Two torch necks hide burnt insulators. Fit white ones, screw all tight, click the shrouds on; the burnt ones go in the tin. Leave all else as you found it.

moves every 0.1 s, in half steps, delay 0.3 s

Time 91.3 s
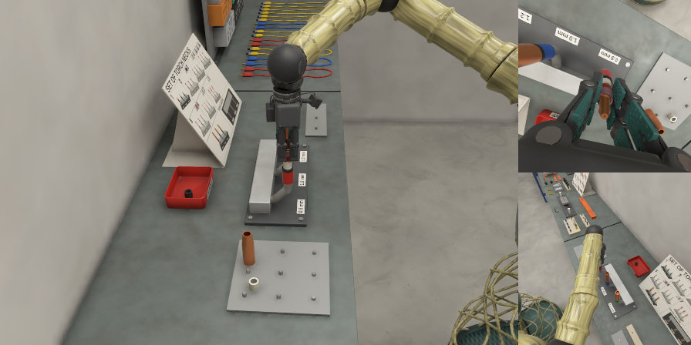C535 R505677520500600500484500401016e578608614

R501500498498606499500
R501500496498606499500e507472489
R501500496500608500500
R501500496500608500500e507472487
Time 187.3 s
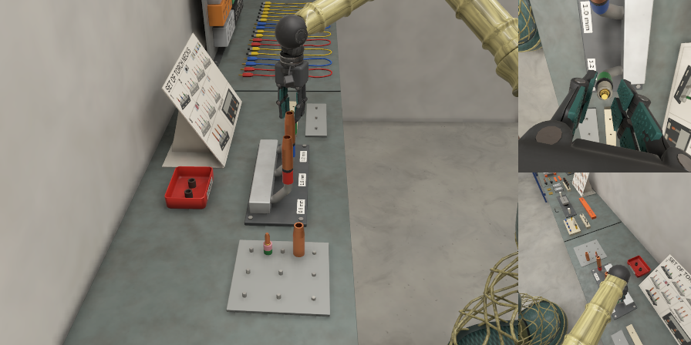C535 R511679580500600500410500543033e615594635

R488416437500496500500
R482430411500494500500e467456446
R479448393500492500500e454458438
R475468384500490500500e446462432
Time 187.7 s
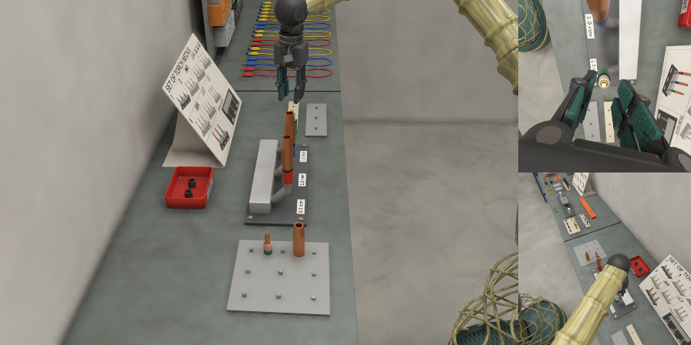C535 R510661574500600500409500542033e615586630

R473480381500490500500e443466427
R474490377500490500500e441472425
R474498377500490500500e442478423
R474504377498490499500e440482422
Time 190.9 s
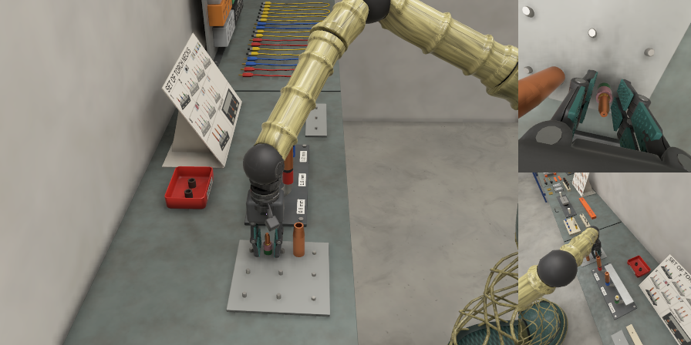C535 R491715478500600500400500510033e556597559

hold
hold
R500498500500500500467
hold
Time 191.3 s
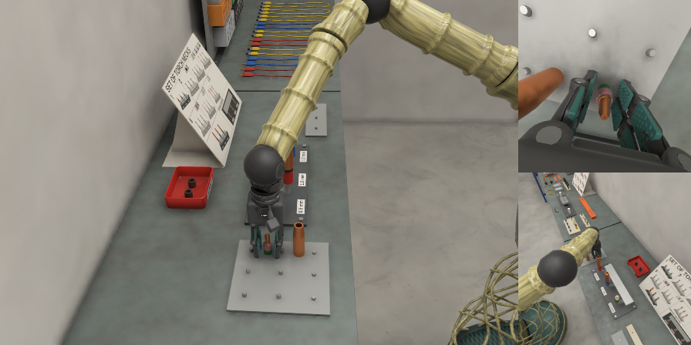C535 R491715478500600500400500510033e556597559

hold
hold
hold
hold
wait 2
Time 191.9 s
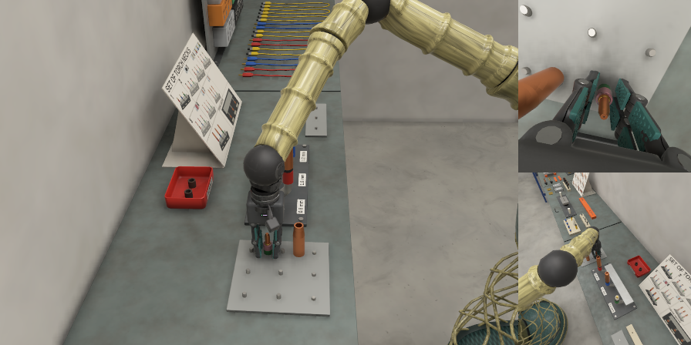C535 R491715478500600500400500510017e556597559

hold
hold
R502482499
R502462499e510486511
R501432502500494500500
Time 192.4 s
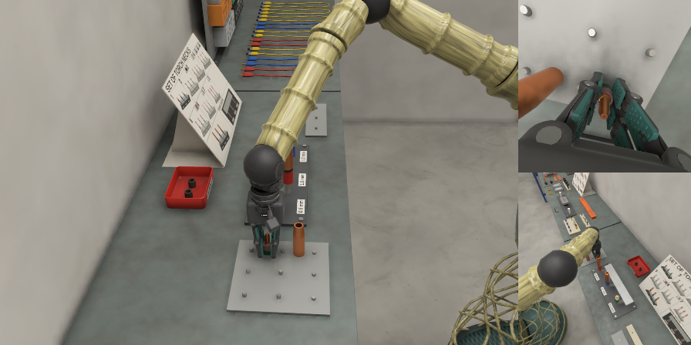C535 R491715478500600500400500510017e556597559

R500410506500488500500
R502392515500480500500e531462531
R507384520500472500500e534466542
R508382533500462500500e537470549
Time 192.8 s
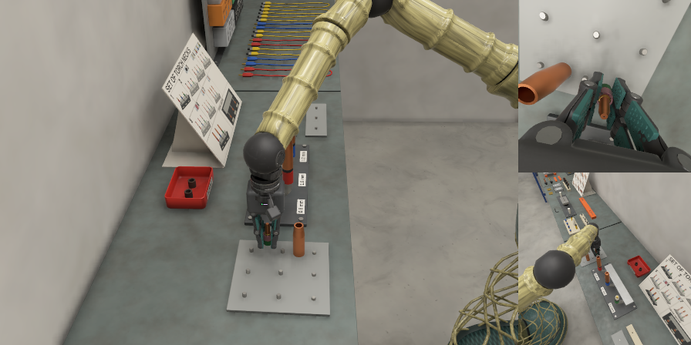C535 R491702479500600500400500505016e560592562

R509386544501456498500e538476553
R511392559501452498500e539480564
R515402570502450501500e541486571
R517412583502450501500e544492576
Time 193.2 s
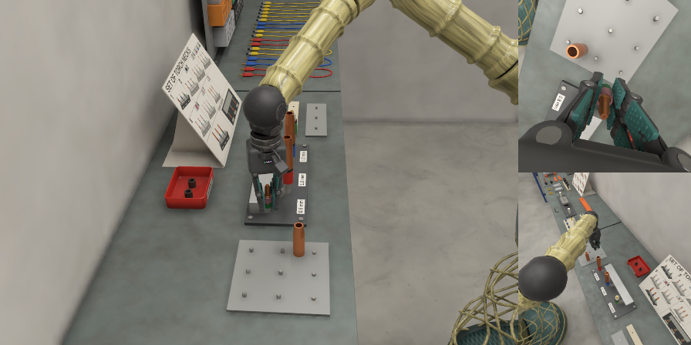C535 R493677485500600499402499479016e568585573

R521424594502452499500e547500581
R522434603501452498500e549508587
R523446609501450498500e551514588
R524460614502450499500e551522588
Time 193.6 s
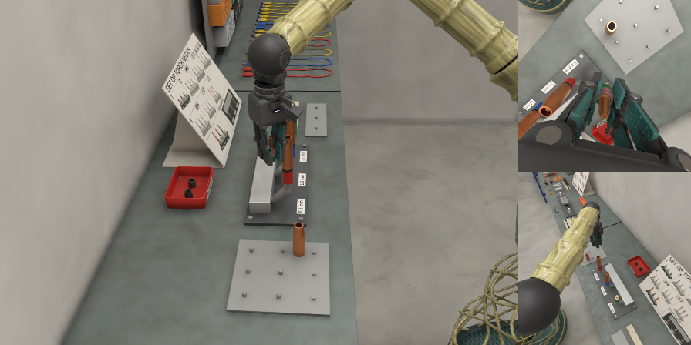C535 R496658502499600500416499445016e577583590

R525470616502450501500e551528588
R525478618502452501500e554532585
R526484621502452499500e555538583
R526492623502450499500e553546580
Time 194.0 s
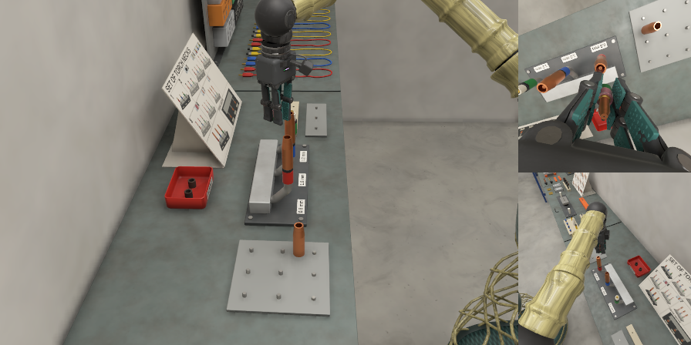C535 R501649526499600499442499419016e588587610

R524502620502450499500e554548576
R525516618502452499500e553554572
R526532614502452499500
R522554603502454501500
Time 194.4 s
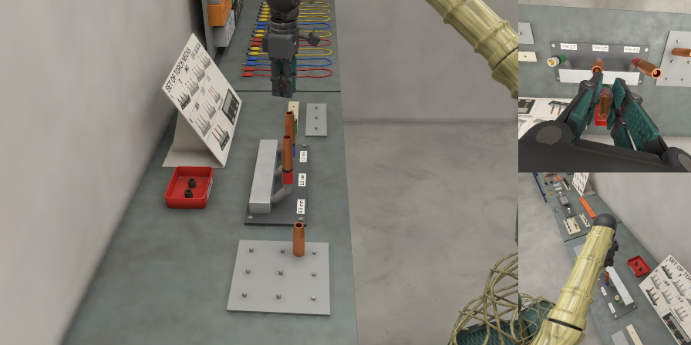C535 R506647553500600499475499403016e600597628

R519574586502458501500
R511588559502466499500
R506590533502474499500e512550526
R503570513500484500500
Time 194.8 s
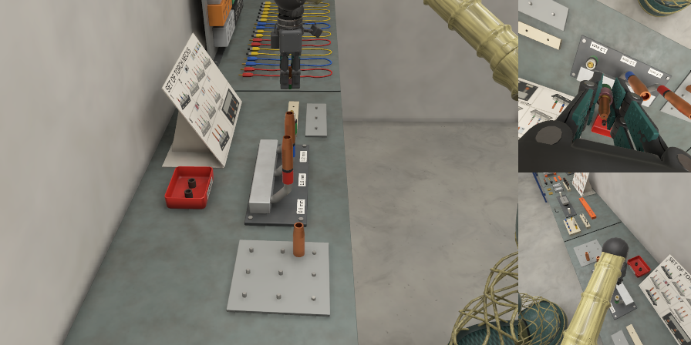C535 R511657575499600499508500400016e610610641

R503546505500492500500
R502520501
hold
R501500498
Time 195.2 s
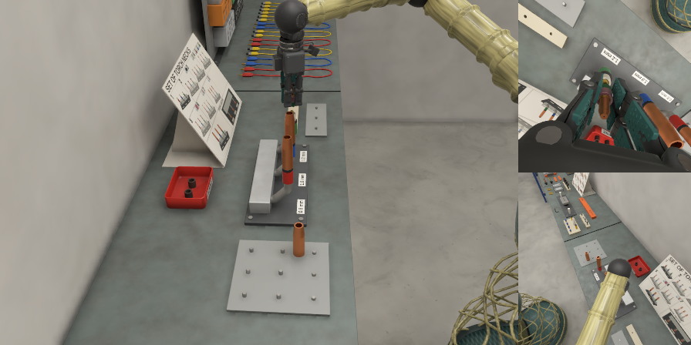C535 R511672580500600500522500402016e612617645

hold
hold
R501504498
R501508496
R499512498
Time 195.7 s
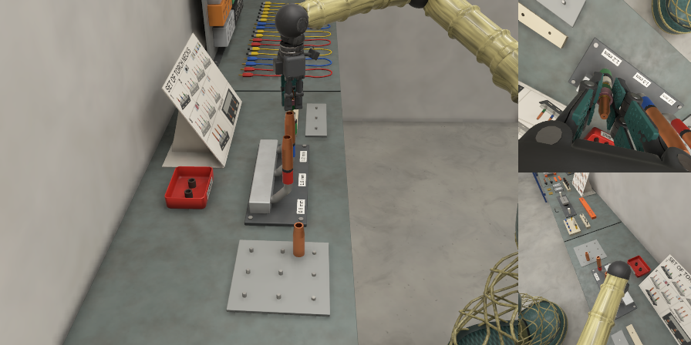C535 R511674580500600500522500402016e612618645

R499510498500504500500
R499506498499522502500
R499504498499546502500
R498504499499572502500e502498501
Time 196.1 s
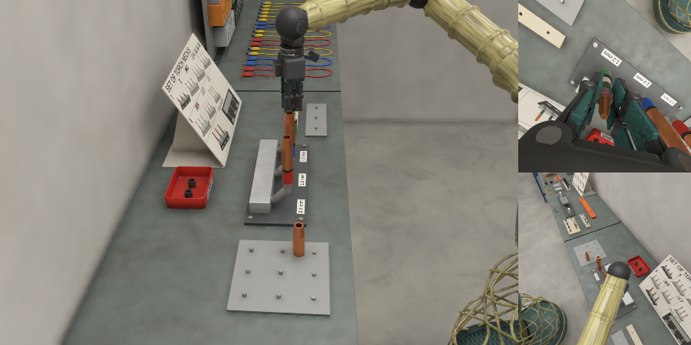C535 R511676579501600500522500402016e611618645

R498504499498592501500
R498504499498600501500
R498504499499602502500e502492499
R498504499499604502500
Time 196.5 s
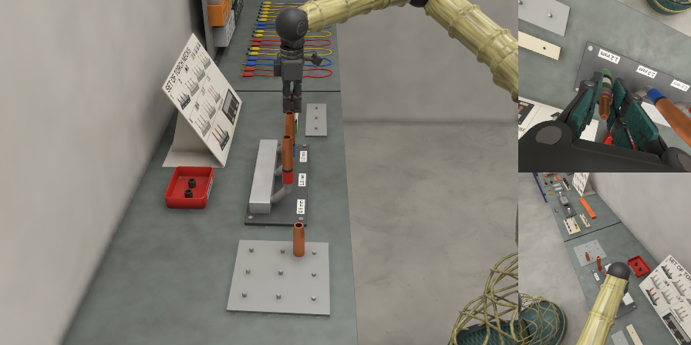C535 R511676579500600500481500402016e612616645

R498504499498606501500
R498504499498608501500e503488497
R498502499499608502500
R498502499499608502500e503488497
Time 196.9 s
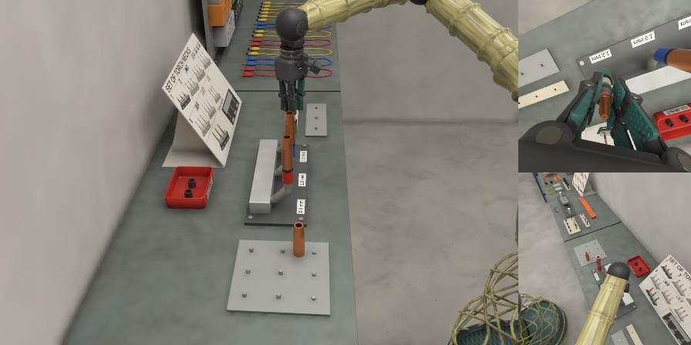C535 R511676579500600500425500434016e612615644

R500502500499608502500
R500502500499608502500
R500504500499608502500e503486495
R500504500500608500500
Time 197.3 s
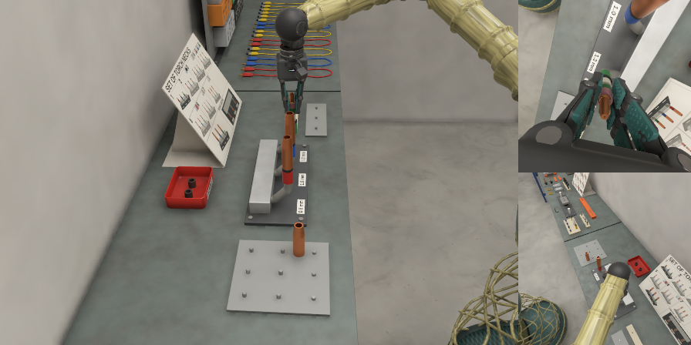C535 R511676579500600500402500517016e613610643

R500504500498606499500
R500504500498608501500e505484495
R500504500500606500500
R500504500500606500500e503480490
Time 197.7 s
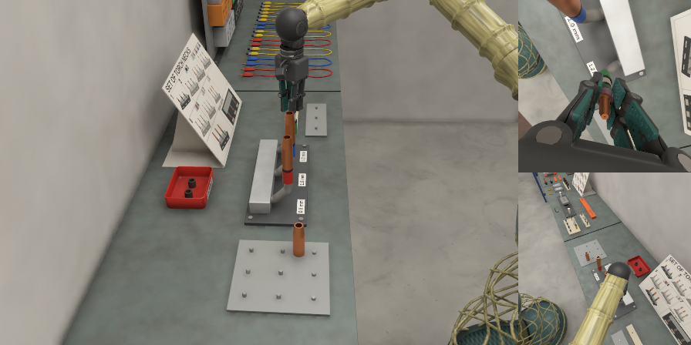C535 R511676579500600500444500583016e614606641

R500504500498606499500
R500504500498608499500e504478491
R500504500500608500500
R500504500500606500500e502472486
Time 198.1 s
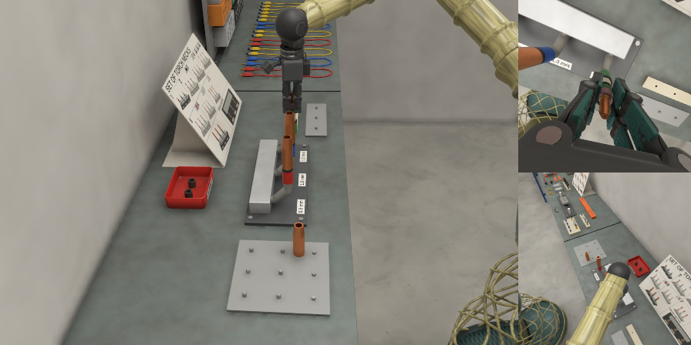C535 R511676579500600500520500598016e614601639

R500502500500606500500
R500502500498606499500e503470482
R500500500498606501500e505470483
R500498500500608500500e504464478
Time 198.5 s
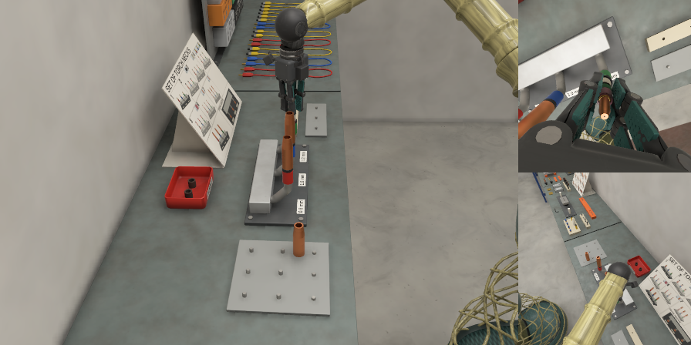C535 R511676579500600500578500562016e615597637

R500494500500608500500
R500492500500610500500e504454468
R500490500500584500500e502466476
R500490500500538500500
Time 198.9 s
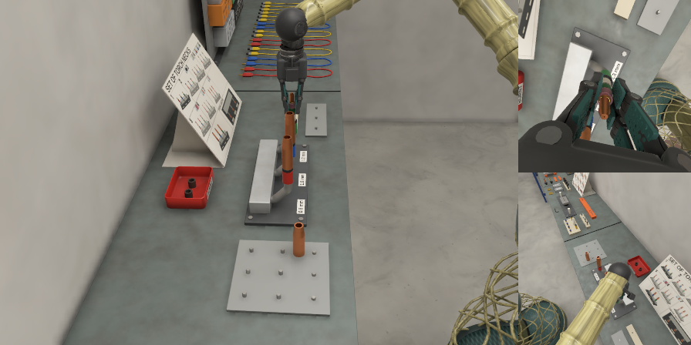C535 R511676580500600500598500478016e616587631

hold
hold
R500494500500478500512
R500496500500450500500e500520515
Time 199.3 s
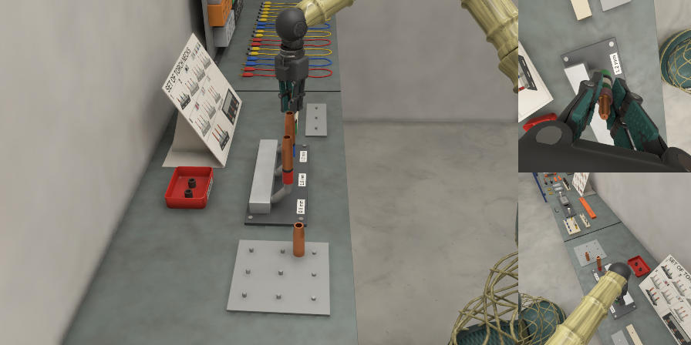C535 R511676580500600500576500435016e616583628

R498498501502422501500e498534524
R498502501502400501500
R499502498500392500500e497542526
R503500497500392500500
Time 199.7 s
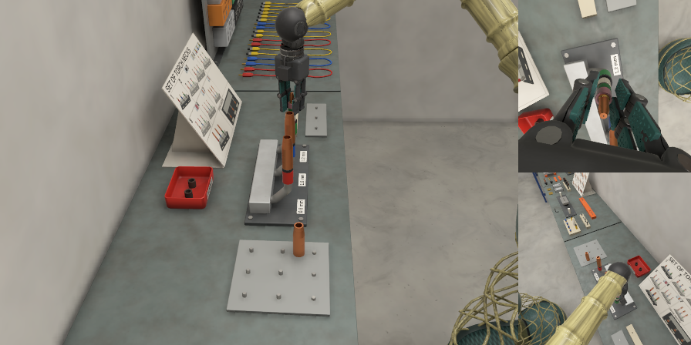C535 R511676580500600500590500456028e616587631

R501498498502394501500e498538522
R501498498502392501500
R501500498500394500500e495532517
R501500498500394500500
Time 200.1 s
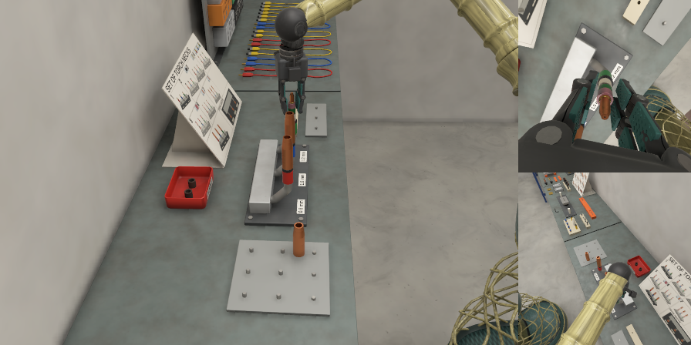C535 R511676580500600500594500533028e615595636

R501500498502394501500e496530515
R501500498502394501500
R501500498502394501500e495526511
R501498498500392500500
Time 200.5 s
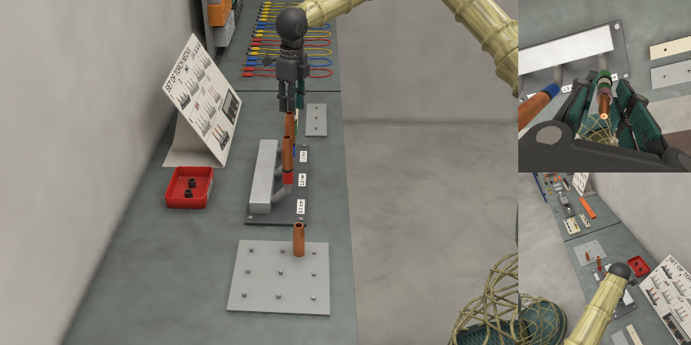C535 R511676580500600500543500591028e614601639

R501500498500392500500e496524509
R501500498502394501500
R501500498502394501500e496522507
R501498498502394501500
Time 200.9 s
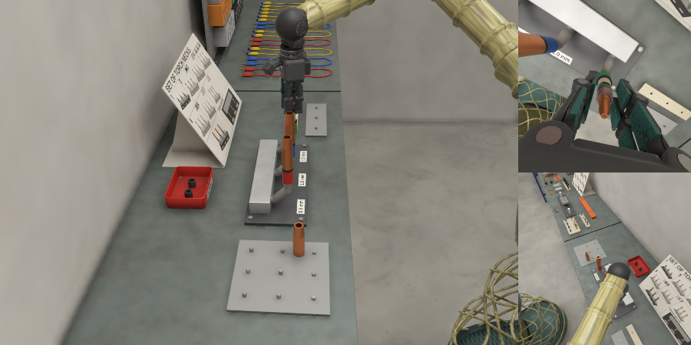C535 R511676579500600499465500594028e614606642

R502500499502394501500e498520508
R501498498502394501500
R501498498500394500500e497518505
R501498498500396500500
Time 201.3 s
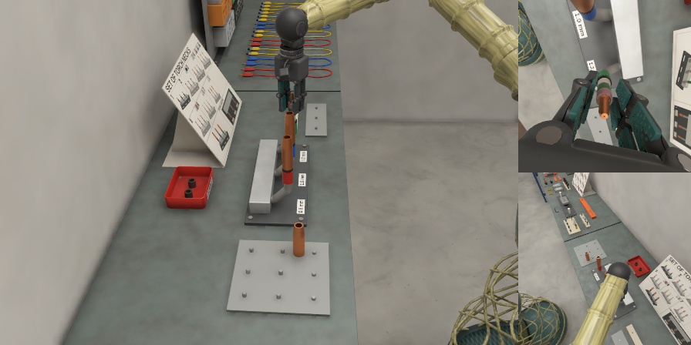C535 R511676579500600500409500541028e613610643

R502500501502398501500
R502500501502398501500e497516505
R501500498502400501500
R501500498500398500500
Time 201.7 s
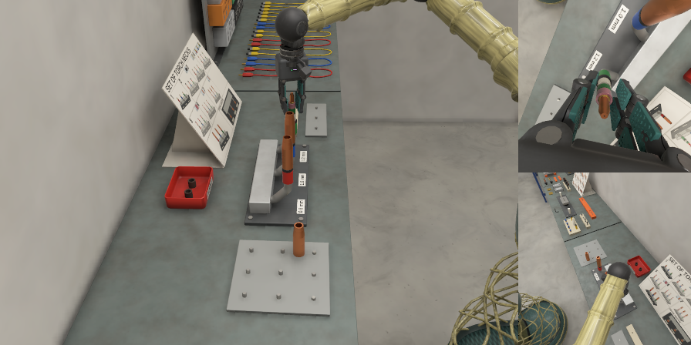C535 R511676579500600500407500464028e613613644

R501500498500398500500e497516503
R501500498502398501500
R500500500502400501500
R500498500500418500500e497512503
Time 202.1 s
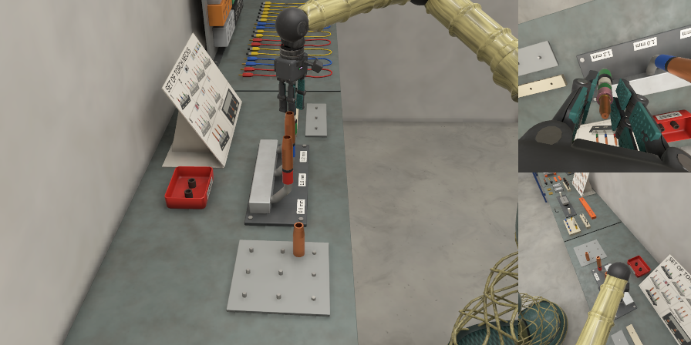C535 R511676579500600500457500409028e612617645

R501498498500458500500
R501500498500488500500
R501500498
hold
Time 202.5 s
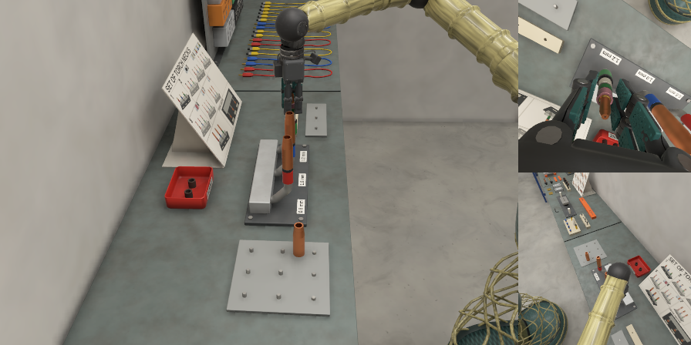C535 R511676579500600500520500402028e612619646

R500498500500510500471
R500498500500532500500
R501498498500556500500
R501500498500580500500e501492498
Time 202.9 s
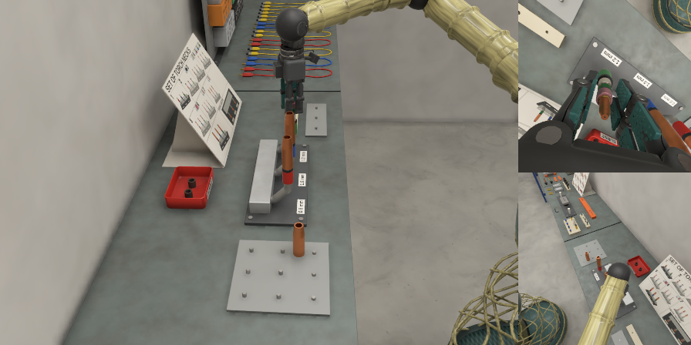C535 R511676579500600500521500402028e612619646

R501498498500596500500
R501498498500602500500
R501498498500604500500e501490496
R501498498498600499500
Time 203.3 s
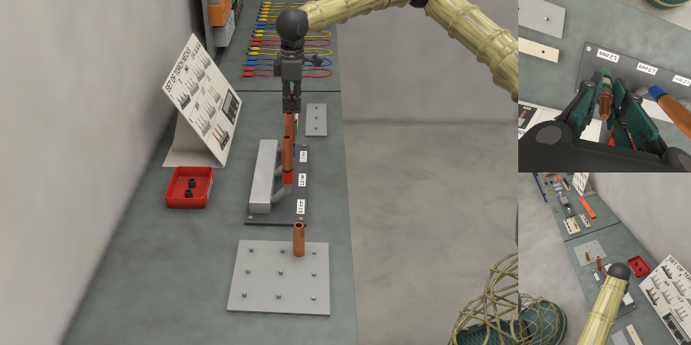C535 R511676579500600500474500403016e612617645

R501498498498600499500
R501498498500604500500e501488496
R501498498500606500500
R501498498498606499500
